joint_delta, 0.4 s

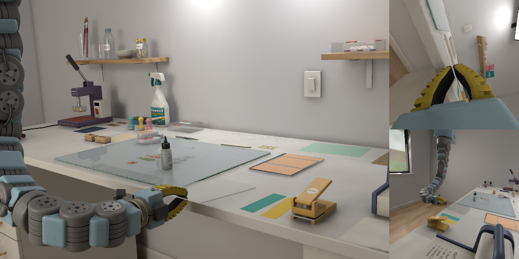R joints 12 0 7 20 104 -29 -11, 526 159 23, 29 96 -1, 0 1 100, 0. Torso joints 332. Base. Camera 1036 -764 389, -44 88 -19, 89 44 -5

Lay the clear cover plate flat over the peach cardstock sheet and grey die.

R438496501537496532634500 B500500500
